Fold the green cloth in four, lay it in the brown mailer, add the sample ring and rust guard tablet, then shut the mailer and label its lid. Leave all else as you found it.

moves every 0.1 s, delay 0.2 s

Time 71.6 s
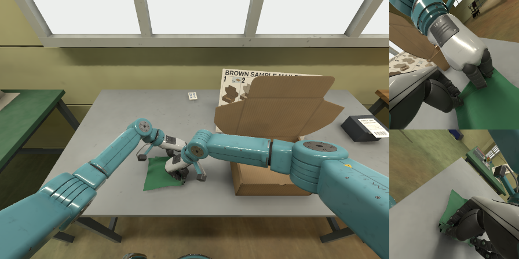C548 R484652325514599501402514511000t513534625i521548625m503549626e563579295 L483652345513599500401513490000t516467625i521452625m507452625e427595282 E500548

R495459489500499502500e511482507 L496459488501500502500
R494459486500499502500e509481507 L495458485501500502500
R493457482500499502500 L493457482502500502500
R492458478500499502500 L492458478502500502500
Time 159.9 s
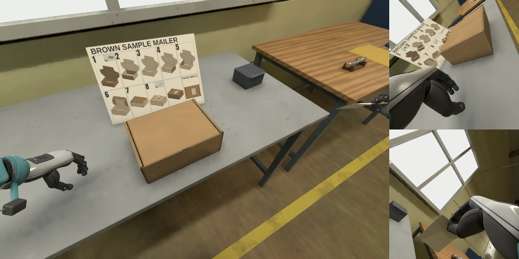C548 R637583350495553585497415553000t515542624i521553625m505554625e607596237 L413614304500600500466500406031t515476624i521431626m504430625e361537230 E500548

hold
hold
hold
hold
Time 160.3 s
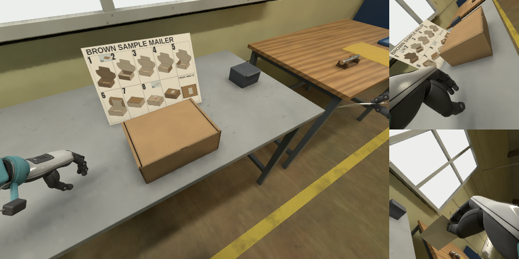C548 R637584350495553584497415553000t515542624i521553625m505554625e607596238 L413614304500600500466500406031t515476624i521431626m504430625e362537229 E500548

hold
R484499499500499500500 L509493512499500500500t500497500i500503500m500504500
R467499498500498500500 L518486524498499500500t500495499i500504499m500502500
R453499498500497500500 L526481534497498499500t500499500i500503500
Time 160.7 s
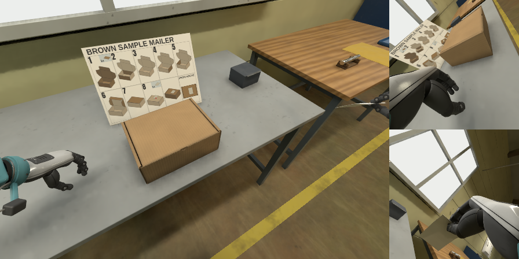C548 R637583350495553584497415553000t515542624i521553625m505554625e607596238 L413614304500600500466500406031t515476624i521431626m504430625e362537229 E500548

R447498497500497500500t501508497m500495497 L530478539496498499500t500496499i500503499m500501499
R443498496500496500500 L533476541496499499500t501490498i500507498m500504499
R443498497500496500500 L533477541496499499500t500501500i500501500m500500501
R443498497500496500500 L533479541496498499500t500496500i500503500m500501500
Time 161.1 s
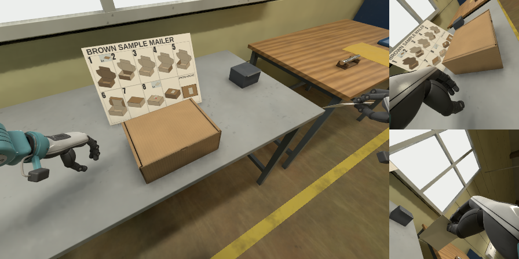C548 R623583349493553584495415553000t515542624i521553625m505554625e605599232 L421608314501600496467497406025t515473624i521434625m504432625e364547244 E500548

R443497497500496501500 L534480542497499500500t499505502i500496502m500499501e528509554
R443497497500496501500 L535482541499504500500i500497501
R443497497501496500500 L536484541501509501500
R443498497501496500500 L537487540503513501500
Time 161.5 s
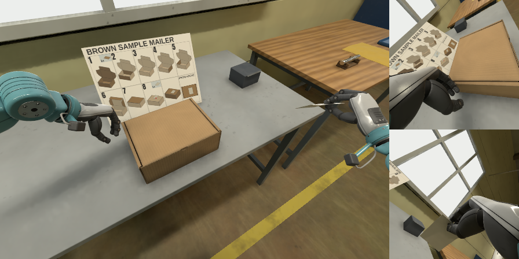C548 R596582347488554584492416553000t515542623i521553625m504553624e598604229 L436598333502599489469491405019t515469624i521437625m504434625e373554266 E500548

R444498497500496500500e459515507 L539488540504515501500
R444498497500495500500 L538490538505517501500
R443498497500495500500e472508505 L537492536505518501500
R443498496500495500500e482505503 L534493533505518501500
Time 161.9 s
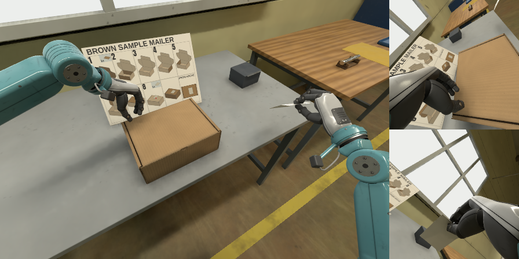C548 R572581346483553583490415552000t515542623i521553625m504553624e581611232 L452592350499600491454492412024t515472625i521434626m504433626e388554284 E500548

R444497496500495500500e487502504 L529494529505516500500
R444497497500495500500e489501506 L516495516505513499500
R443498497500495500500e489501509 L504497504505510498500
R443498496500495500500e488501510 L498499498504505499500
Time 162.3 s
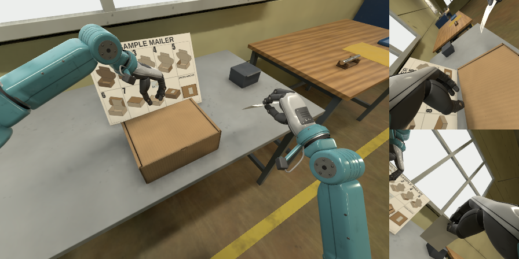C548 R548580345478553582486415551000t515542623i521553625m504553624e571614234 L466589364497600498433496426024t515472625i521434626m504433626e403553295 E500548

R444498497500495500500e488500512
R445498497500494500500e488499515
R444498497500494500500e489498518
R443498497500493500500e490497521
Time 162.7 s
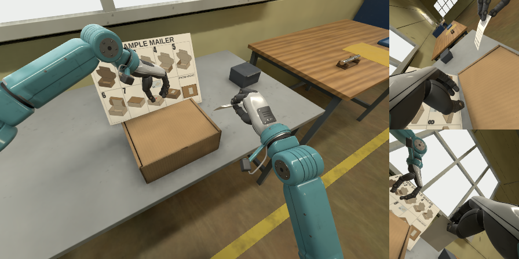C548 R525579344473553580483415550000t515542623i521553625m504553624e566614238 L467588365498600503427501432024t515472625i521434626m504433626e403553295 E500548

R444498497500493500500e491495524
R445498497500492500500e491494525
R446498497500492500500e484494522
R455499497500493500500i500492497m500497499e481495515
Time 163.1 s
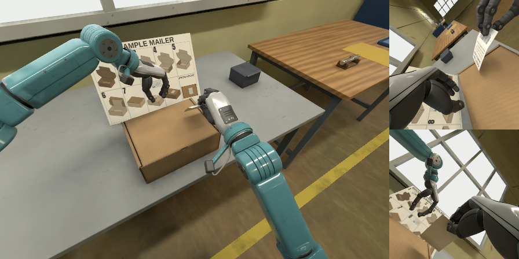C548 R501578342466553577478415548000t515542623i521553625m504553624e561613246 L467588365498600503427501432024t515472625i521434626m504433626e403554295 E500548

R467499498500495500500
R483499499 L500500500
hold
hold
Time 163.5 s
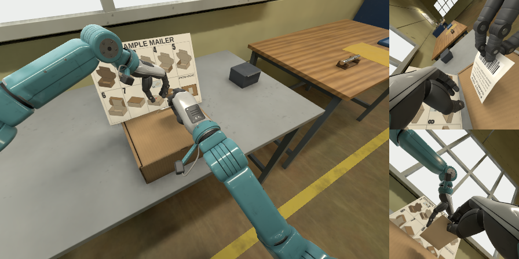C548 R482577341459553574474415546000t516542623i521552625m504554625e554611253 L467588365498600503427501432024t515472625i521434626m504433626e403554295 E500548

hold
hold
R500509500 L501503497
R500519501 L503506494
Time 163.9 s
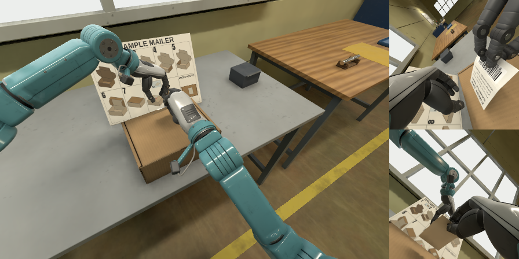C548 R480577341458553574474415546000t516542623i522552625m504554625e552611253 L467588365498600503427501432024t515472625i521434626m504433626e403554295 E500548

R500527500 L505509491
R501528498500501500500 L507511489
R502528497i499493497m500496497 L508514487
R503525495 L508516486
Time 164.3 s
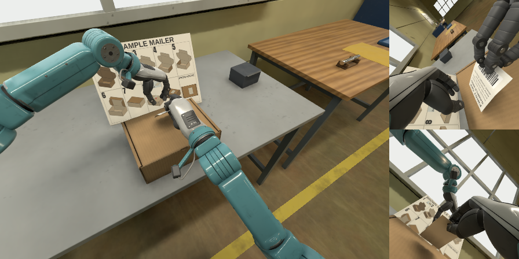C548 R480584341458553574474415546000t516542623i522552625m504554625e553612249 L468590363498600503427501432024t515472625i521434626m504433626e402555294 E500548

R503522495 L508517486
R503519496 L507517488
R501512498 L504516492
L502515497
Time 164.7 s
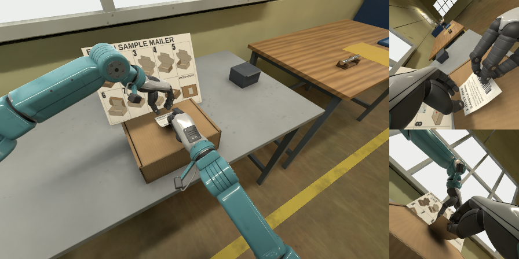C548 R481594339459553574474415546000t516542623i522552625m504553624e553614241 L471596357498600503427501432024t515472625i521434626m504433626e401559292 E500548

R500500500 L501512499
L501508500
L500507500i500499500
L500506500499500500500
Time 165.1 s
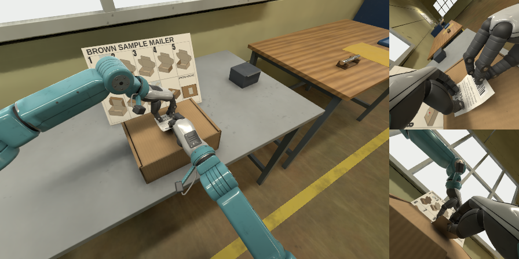C548 R482597339459553574474415546000t516542623i522552625m504553624e553614239 L472602355498600503427501432024t515472625i521435626m504433626e401562291 E500548

Lt501500500
hold
hold
Rt500504499i499496499m500498500
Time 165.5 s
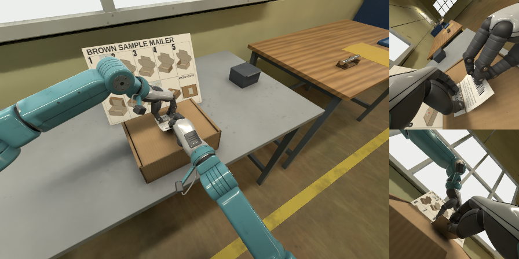C548 R482597339459553574474415546000t516542623i522553625m504553624e552614240 L473602355498600503427501432024t514473625i521434625m504434626e401562292 E500548

Rt501500500i500499500m500499500
Rt500499500i500501500m500501500
Rt500498500i500502500m500502500 Li500499500
Rt500498500i500503500m500503500 Lt502500500
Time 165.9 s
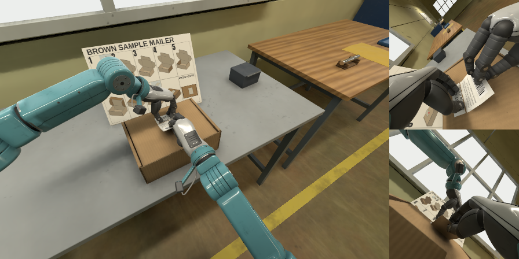C548 R482597339459553574474415546000t516541624i521553625m504553624e553614240 L473602356498600503427501432024t514473624i521434625m504434625e401562292 E500548

Rt500497500i500503500m500504500 Lm500500499
Rt500493500i500506500m500505500
Rt500492500i500506500m500505501
Rt500492500 Lm500500501
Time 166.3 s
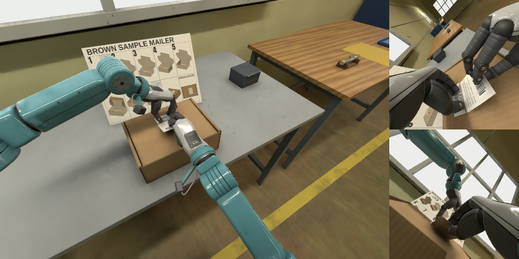C548 R482597339459553574474415546003t515538624i521556625m504557624e553614240 L473602356498600503427501432024t515473624i521434625m504434625e401562292 E500548

Rm500502501 Lm500500501
Rt499497500 Lt502499500
Rm500501500
Rt499500500
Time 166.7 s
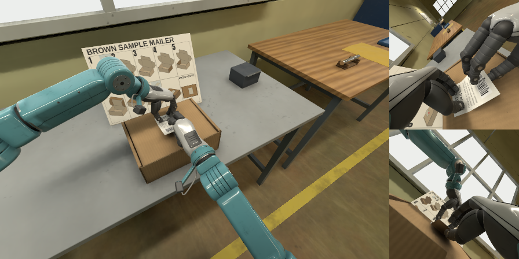C548 R482597339459553574474415546017t516529624i521561625m504561625e553614240 L473602355498600503427501432025t515473624i521434625m504434625e401562292 E500548

Rt499501500 Lt503499500
Rt499502500
hold
Rt500502500
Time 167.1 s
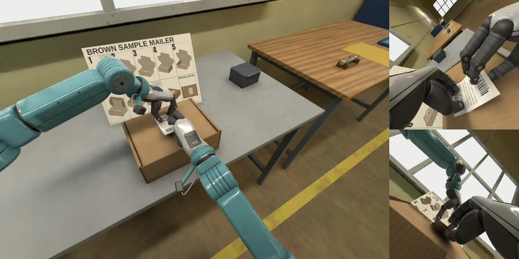C548 R482597339459553574474415546017t515529624i521561625m504562625e553614240 L473602356498600503427501432025t515473624i521434625m504434625e401562292 E500548

hold
R501501501t500502500
hold
Lm500499500
